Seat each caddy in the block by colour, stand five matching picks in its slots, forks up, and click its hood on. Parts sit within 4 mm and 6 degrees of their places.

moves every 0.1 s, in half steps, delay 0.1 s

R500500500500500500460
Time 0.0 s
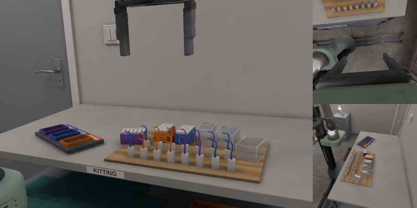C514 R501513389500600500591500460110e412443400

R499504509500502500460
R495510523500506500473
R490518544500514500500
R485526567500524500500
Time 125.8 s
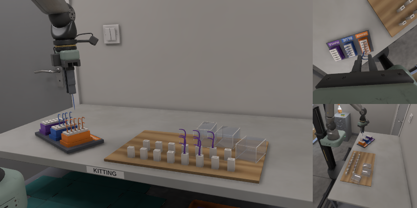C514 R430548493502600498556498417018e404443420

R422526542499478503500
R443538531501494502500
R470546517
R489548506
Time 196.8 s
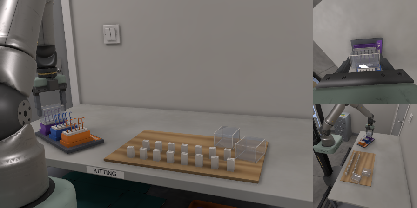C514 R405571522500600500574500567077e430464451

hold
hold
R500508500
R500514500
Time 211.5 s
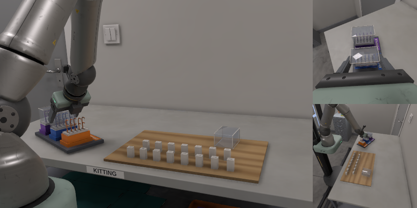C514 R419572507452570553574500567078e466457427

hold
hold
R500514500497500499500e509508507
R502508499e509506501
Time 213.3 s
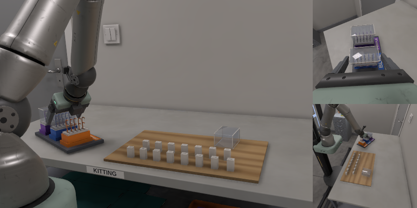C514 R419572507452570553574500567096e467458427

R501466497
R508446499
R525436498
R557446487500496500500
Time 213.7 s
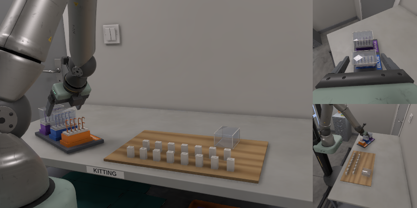C514 R420563507452570553574500567096e463454421

R586464479498494501500
R607482478498492501500
R614494475500490500500
R618500474500490500500
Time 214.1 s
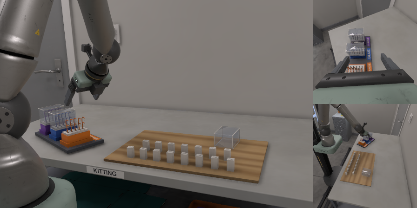C514 R440556503450570550571500571096e457449412

R617502472500492500500
R618502474500492500500
R618500474500490500500
R618500474500490500500
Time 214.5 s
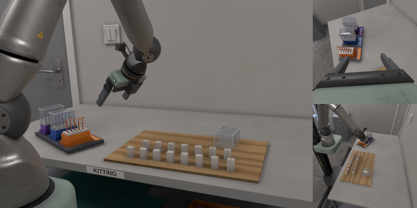C514 R466556497446570547566500575096e467452411

R618502474500490500500
R616502474500490500500
R616502474497492499500
R617500472499492498500
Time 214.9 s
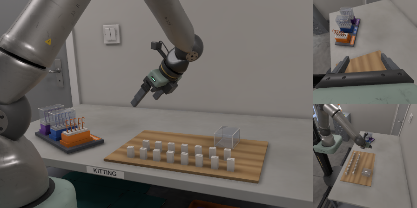C514 R492556491443570542559500580096e479459410

R618500474500490500500
R618500474500490500500
R616502474500492500500
R616502474500492500500
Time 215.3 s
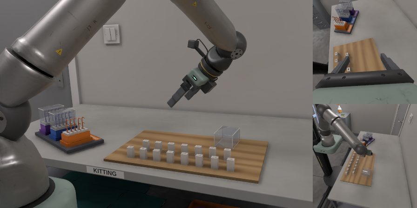C514 R519556485440571538553500585096e492470411

R617506476500490500500
R612518476500492500500
R600532478500496500500
R575548484
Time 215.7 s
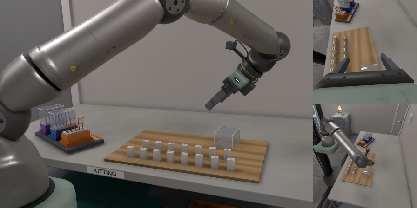C514 R544559479438571534548501588096e506488413

R548556492
R525550498
R506540500
R500526500
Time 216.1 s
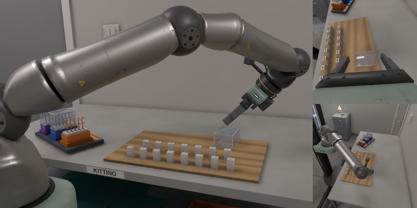C514 R553570477437570533548501588096e513504416

R500514500
R501508502
hold
R500502500500498500500
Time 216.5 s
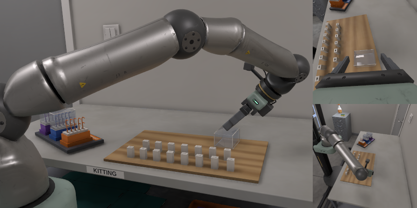C514 R553573477438571534548501588096e514506416

R500500500
hold
hold
R499506496
R500516494502502499500
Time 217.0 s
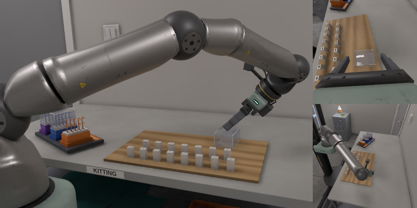C514 R553573477437571533547501588096e514506416

R500528494
R499536498
R500540500501500497500
R500534500
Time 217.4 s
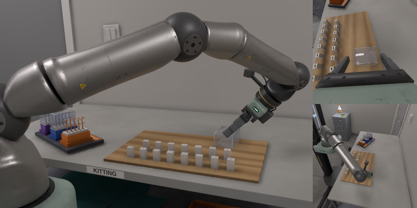C514 R553579476438570534548500588096e515508415

R500526500
R500520500
R500510500
hold
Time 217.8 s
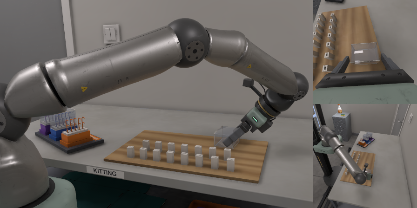C514 R553585476438571535548499588096e516510415

hold
R500500500500500500477
hold
hold
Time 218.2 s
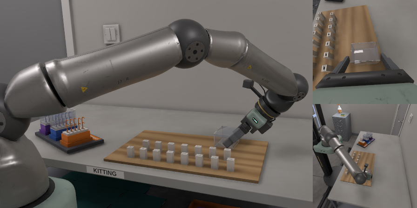C514 R553585476439571535548499588081e516510415

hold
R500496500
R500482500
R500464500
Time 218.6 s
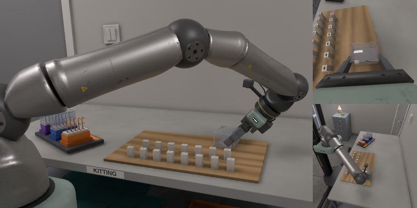C514 R553585476438571535548499588077e516510415

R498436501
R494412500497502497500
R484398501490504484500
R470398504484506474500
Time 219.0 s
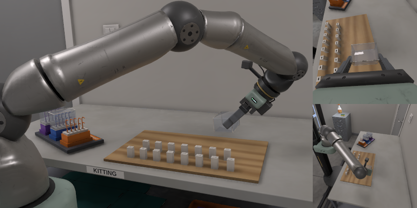C514 R552569476441573534549499587078e513502414

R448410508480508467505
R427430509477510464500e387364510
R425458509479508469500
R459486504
